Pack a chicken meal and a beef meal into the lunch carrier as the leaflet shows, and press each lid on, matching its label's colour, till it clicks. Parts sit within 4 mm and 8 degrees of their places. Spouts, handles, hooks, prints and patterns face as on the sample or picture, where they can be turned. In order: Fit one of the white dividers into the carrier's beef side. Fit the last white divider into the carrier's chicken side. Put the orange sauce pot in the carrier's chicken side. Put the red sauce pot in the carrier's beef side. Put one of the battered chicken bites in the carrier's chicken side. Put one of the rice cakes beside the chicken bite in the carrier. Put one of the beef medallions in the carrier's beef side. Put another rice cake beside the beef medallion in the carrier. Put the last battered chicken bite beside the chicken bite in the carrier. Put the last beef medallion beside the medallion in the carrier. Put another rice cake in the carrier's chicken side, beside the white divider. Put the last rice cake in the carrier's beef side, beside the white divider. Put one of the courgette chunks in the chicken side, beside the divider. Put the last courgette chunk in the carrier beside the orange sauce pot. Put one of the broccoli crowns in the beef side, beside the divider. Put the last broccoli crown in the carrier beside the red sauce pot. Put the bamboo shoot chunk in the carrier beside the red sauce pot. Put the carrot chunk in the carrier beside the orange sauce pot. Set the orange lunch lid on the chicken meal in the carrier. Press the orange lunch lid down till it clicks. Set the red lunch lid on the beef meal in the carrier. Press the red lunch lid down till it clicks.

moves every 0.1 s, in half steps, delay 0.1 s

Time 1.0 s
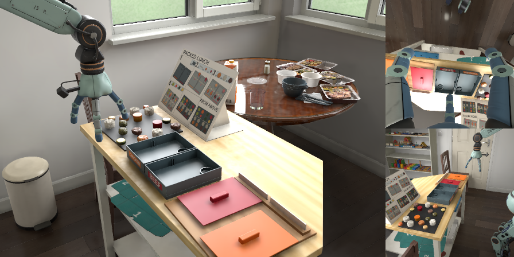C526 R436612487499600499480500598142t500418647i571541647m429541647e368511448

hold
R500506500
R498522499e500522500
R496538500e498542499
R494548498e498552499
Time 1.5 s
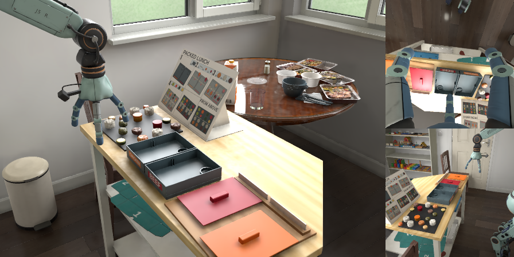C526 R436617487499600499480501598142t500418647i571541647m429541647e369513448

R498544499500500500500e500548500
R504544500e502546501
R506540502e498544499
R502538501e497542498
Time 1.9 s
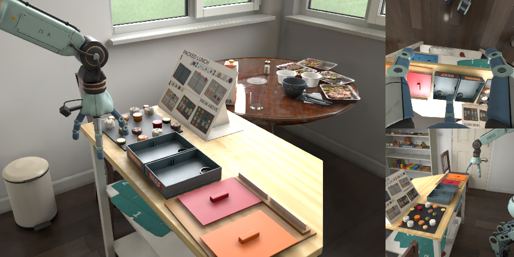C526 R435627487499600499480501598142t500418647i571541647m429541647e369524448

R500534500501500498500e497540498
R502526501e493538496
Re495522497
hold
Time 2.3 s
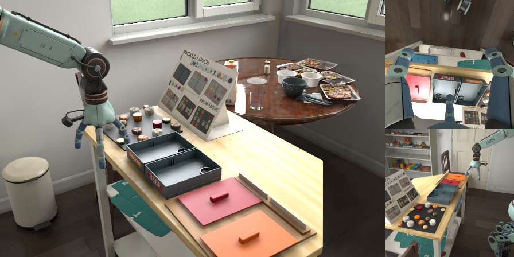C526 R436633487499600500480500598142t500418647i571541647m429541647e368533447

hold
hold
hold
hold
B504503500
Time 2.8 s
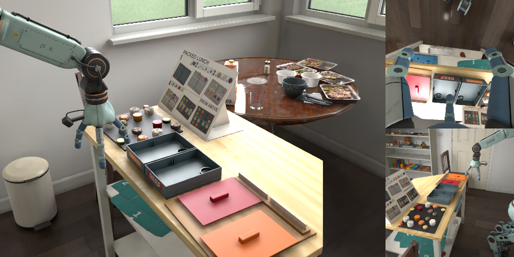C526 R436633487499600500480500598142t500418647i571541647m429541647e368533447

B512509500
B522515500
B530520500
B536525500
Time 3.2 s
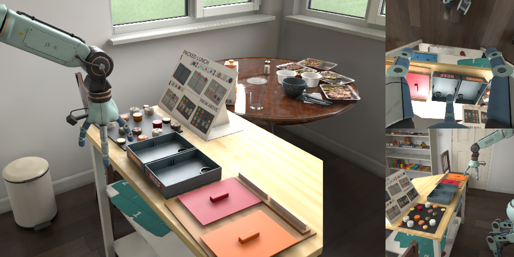C526 R439633491500600500480500598142t500418647i571541647m429541647e372533452

B542529500
B546532500
B549534500
B551535500
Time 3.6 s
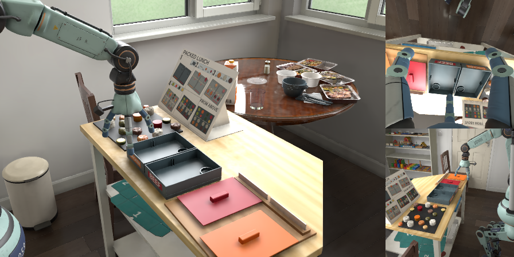C526 R454633507500600500480500598142t500418647i571541647m429541647e387533467

B550535500
B548534500
B545531500
B541527500
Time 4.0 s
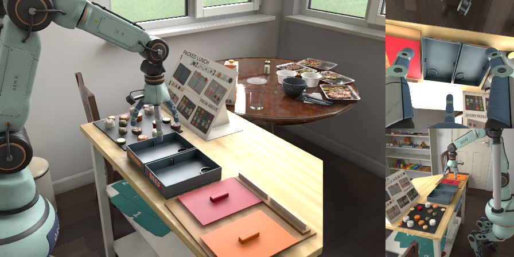C526 R473633527499600500480500598142t500418647i571541647m429541647e405533487

B534523500
B526518500
B519513500
B510507500
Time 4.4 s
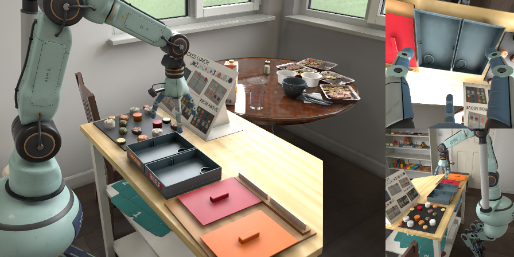C526 R486633540499600499480500598142t500418647i571541647m429541647e419533500

hold
hold
R508502488500508500500t500504500i496498500m504498500 B500500500
R525508480500518500500t500512500i490494500m510494500
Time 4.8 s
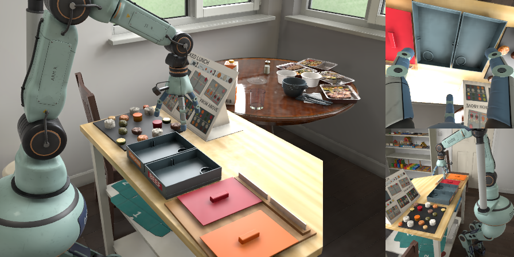C526 R488633542499600500480500598142t500418647i571541647m429541647e421533502

R545516467500524500500i490494500m510494500
R559518450500528500500t500509499i491495499m509495499
R571524434500530500500t500506500i491495500m509495500
R584528426499534497500t500506500i490495500m510495500
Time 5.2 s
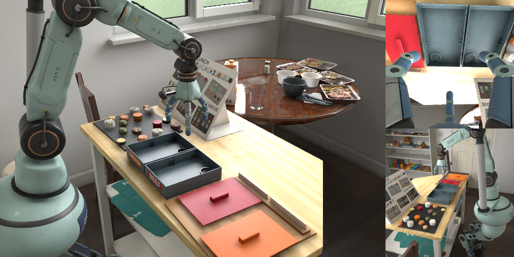C526 R497636535499600500497500600121t500431647i559534647m441534647e426535503

R589530424499536497500t500506500i490494500m510494500
R589530424498536499500t500507500i490494500m510494500
R588530423498538499500t500507500i490494500m510494500
R589530422499540497500t500508500i490494500m510494500
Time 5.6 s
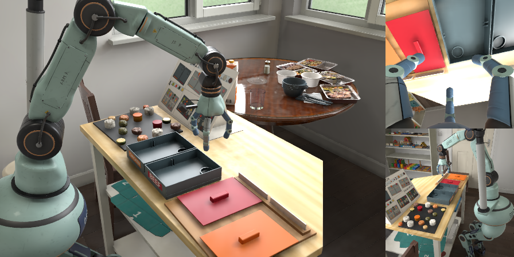C526 R516642519499600500523500597098t500439647i547527647m453527647e440542502

R589528422499540497500t500508500i490494500m510494500
R590528423499540497500t500509500i490494500m510494500
R589530424499540497500t500509500i489494500m511494500
R590532423498538499500t500511500i489494500m511494500
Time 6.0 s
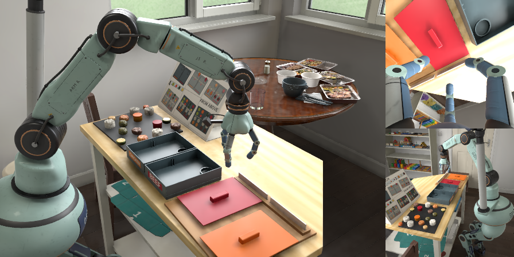C526 R535648502499600500551500586073t500449647i535520647m465520647e455553498

R588530423498536499500t500512500i489494500m511494500
R588532423499534497500t500512500i489494500m511494500
R584536428499532497500t500512500i495497500m505497500
R578542434501530498500t500512500i496497500m504497500
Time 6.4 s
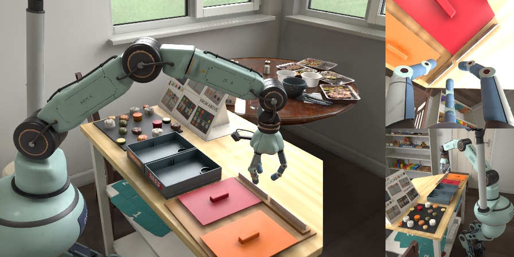C526 R555655485499600500573500568043t500463647i522513647m477513647e471571491

R556546453501524498500t500509500
R535544472499520497500t500506498i489494496m511494496
R515526488498512499500t500505500i499500500m501500500
Rt500507498i492496496m508496496
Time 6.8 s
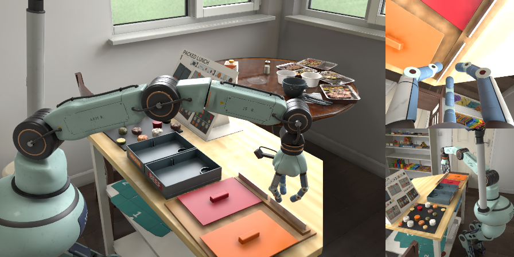C526 R567665474500600500585500553026t500476646i517510646m483510646e482593484

Rt500502501i504502501m496502501
hold
R501500503
hold
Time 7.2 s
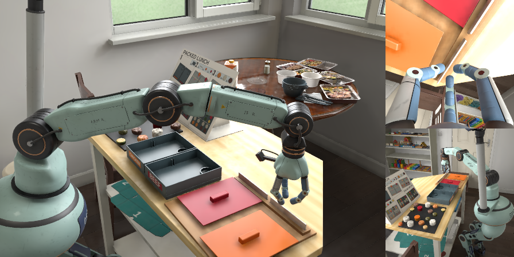C526 R568666473500600500586500551022t500480646i516509646m484509646e482595484

R502500501
R502500501
hold
hold
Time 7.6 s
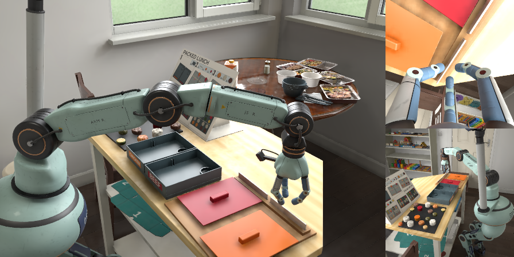C526 R568666474500600500586500552025t500479647i518510646m482510646e482596484

hold
R505500496
R508504491
R505520492
R501536498
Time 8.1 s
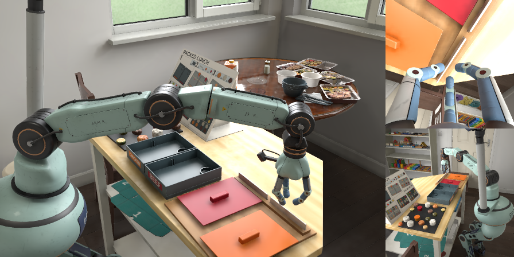C526 R569666473500600500586500552025t500479647i518510646m482510646e483599483

R500540500
R500534500
R500524500
R500514500501500498500
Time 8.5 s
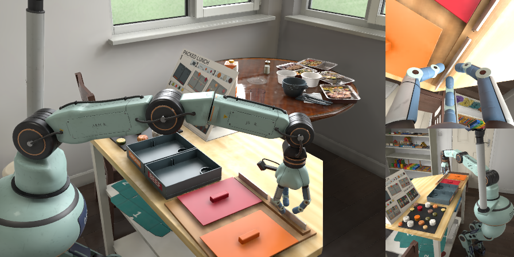C526 R569674472500600500586500552025t500479647i518510646m482510646e484601483

R502506501
hold
hold
hold
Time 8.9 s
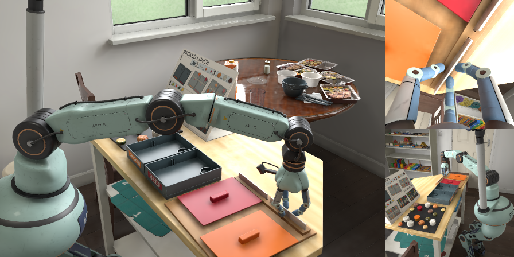C526 R569676473500600500586499552025t500479647i518510646m482510646e484601483

hold
R498500499
R499500497
R499500497
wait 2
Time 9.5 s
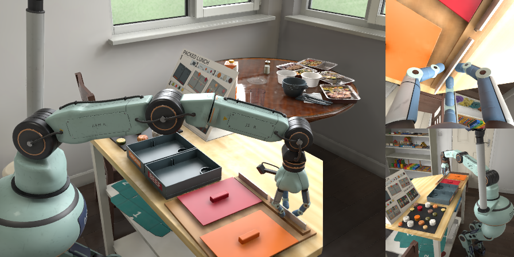C526 R569676472500600500586499552025t500479647i518510646m482510646e484601483

Rt500509500i496497501m504497501
Rt500512499
Rt500513499i496498500m504498500
Rt500507499
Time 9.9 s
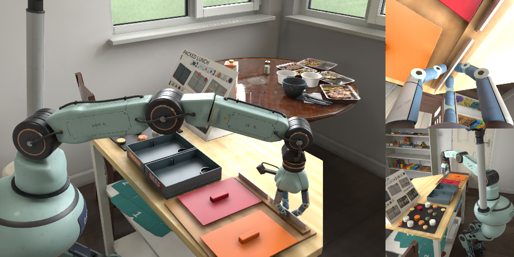C526 R569676472500600500586499552017t500487647i516509647m484509647e484601483

Rt500506498m502499499
Rt500508497i498498498m503498498
Rt500509496i497496498m503497498
Rt500509496i496495498m504495498
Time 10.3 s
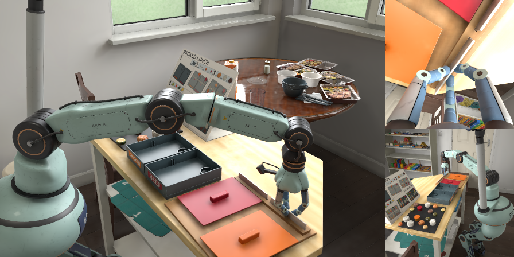C526 R569676472500600500586499552011t500493646i514509647m486509647e484601483

Rt500509495i496493497m504493497
Ri495491497m504491497
hold
hold
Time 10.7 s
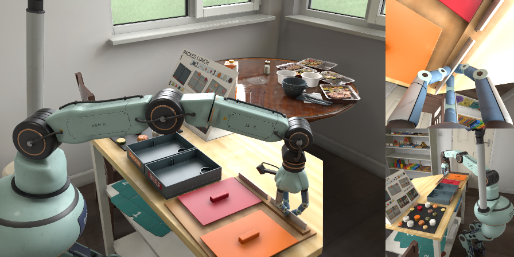C526 R569676472500600500586499552010t500494646i514509647m486509647e484601483

R500486500
R497470501
R491448506
R480436513
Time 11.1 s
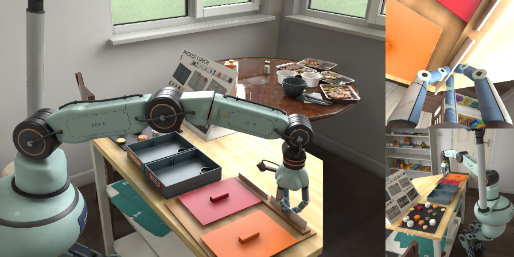C526 R569672472500600500586499552010t500493646i513508647m486508647e483599483

R455438533
R428454553
R409474563
R403490566
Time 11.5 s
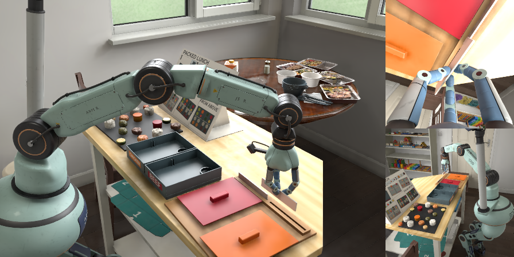C526 R560660479501600500586499552010t500493646i513508647m486508647e475577488

R403500566501498503500
R404502567
R404502567
R403502566
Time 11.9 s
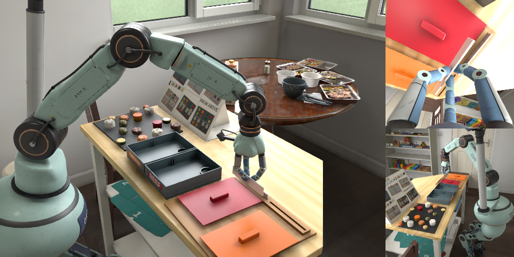C526 R539659494501600500585499552010t500493646i513508647m486508647e460557495

R403500566
R403500569
R404500567501498503500
R404500567
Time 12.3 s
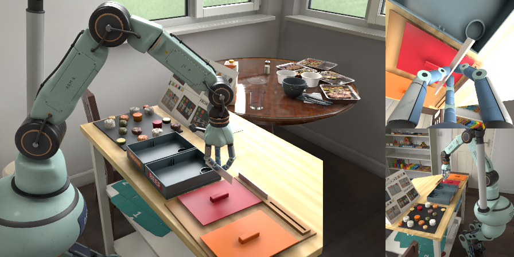C526 R517659508501600500585499552010t500493646i513508647m486508647e446546500

R408502565
R413508561
R435518546
R459524531
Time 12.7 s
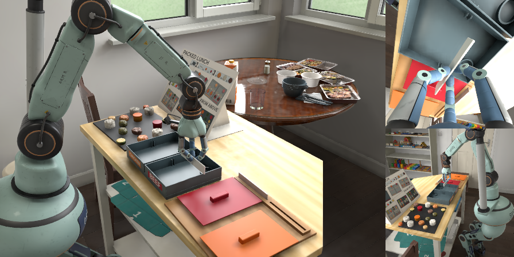C526 R497660522501600500585499553010t500493646i513508647m486508647e435539503

R481518514
hold
hold
hold
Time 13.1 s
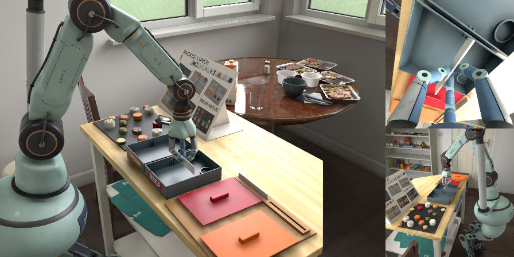C526 R491663526500600500585500553010t500493646i513508647m486508647e434539505

R498510499503500499500
R496520500504500498500
R497520501502500497500
R500514500
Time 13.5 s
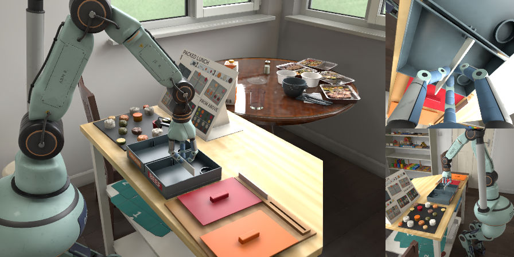C526 R491665526501600502585498553010t500493646i513508647m486508647e435539505

R502508501
R503506502
R502510501
R498514499
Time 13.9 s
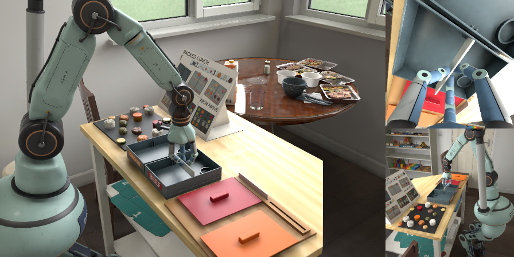C526 R491668526502600502585498553010t500493646i513508647m486508647e436540505

R498518499
R500522500
R500520500
R500514500
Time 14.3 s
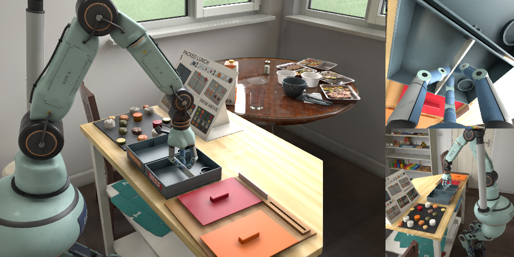C526 R491672526502600502585498553010t500493646i513508647m486508647e438542506

R500508500
hold
hold
Rt500501500i500499500m500499500
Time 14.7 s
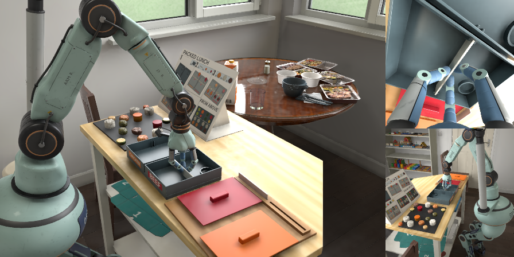C526 R491674526502600502585498553010t500493646i513508647m486508647e440542507

R500496500t500501500i500499500m500499500
R500484500t500499500i501500500m499500500
R501468498t500498499i503501499m497501499
R512448496t500496499i504502499m495502499
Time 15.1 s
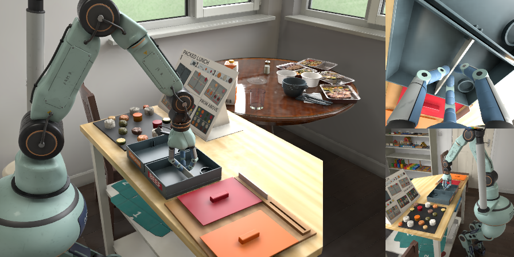C526 R491671526502600502585498553013t500491647i514509647m486509647e439542506

R530436491t500487499i508504499m491504499
R565454477i505502500m495502500
R598480466499500502500t500493500i501500500m500500501
R616496461i498499500
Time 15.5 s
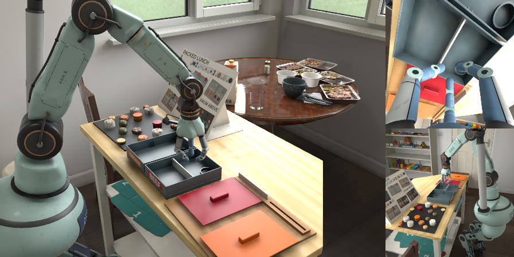C526 R501661523502600502585498553030t500479646i520512646m479512646e436540504

R619500460497502501500i498499500m503499500
R616502461
R616504461
R616510461498502499500
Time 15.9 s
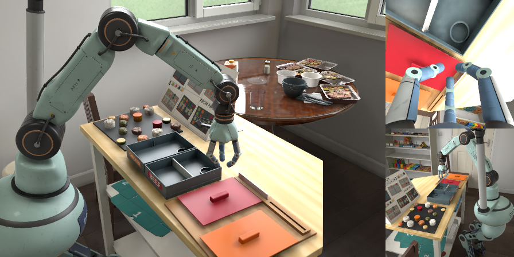C526 R527661514500600501585500552027t500479646i519511646m482511647e452550503

R609518463
R577532473
R546538484
R520526494
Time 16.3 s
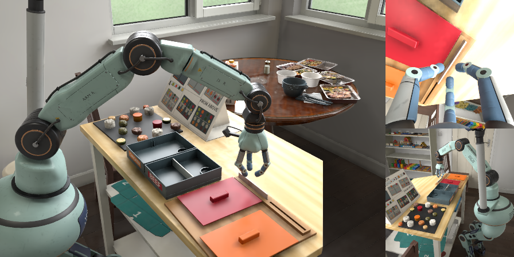C526 R547666507500600500586500552027t500479646i519511646m482511647e467566501

hold
R500500500500500500500
R500500500
hold
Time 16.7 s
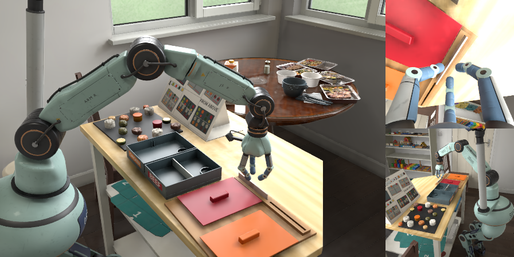C526 R549668507500600500586500552027t500479646i519511646m482511647e470569500

R500502500
R498514499
R498530499
R498534499
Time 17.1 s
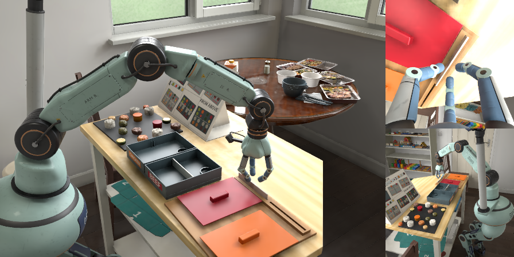C526 R549670507500600500586500552027t500479646i519511646m482511647e470570500

R500528500
R500520500498502499500
R500512500
R500506500500500500500
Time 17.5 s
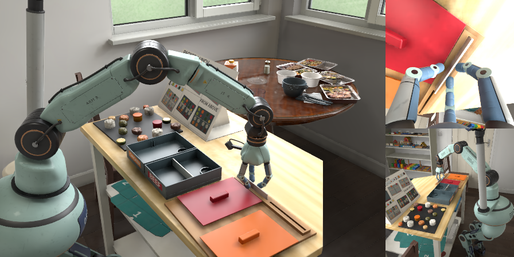C526 R549676506500600500586500551027t500479646i519511646m482511647e472572501

hold
R500500500
hold
Rt500508500i495497500m505497500
Rt500511501
